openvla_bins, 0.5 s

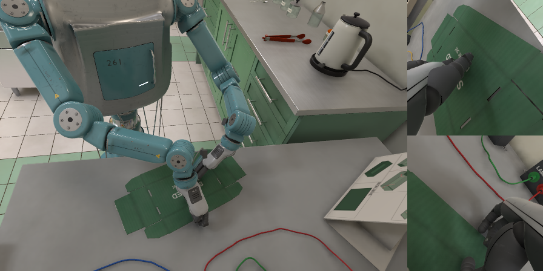R -33 238 723, -20 57 80, 50 76 -42, 27, tips 16 18 106, 16 78 108, 6 44 74. L 39 139 823, 8 72 69, 83 -43 35, 31, tips 56 -104 75, 28 -144 96, 6 -155 99. Base. Camera 695, 14 -66 -74

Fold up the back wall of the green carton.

124 123 132 128 128 128 42 128 128 128 128 123 127 128 128 128 129 129 127 128 128 128 42 128 128 128 125 128 128 126 131 130 128 128 128
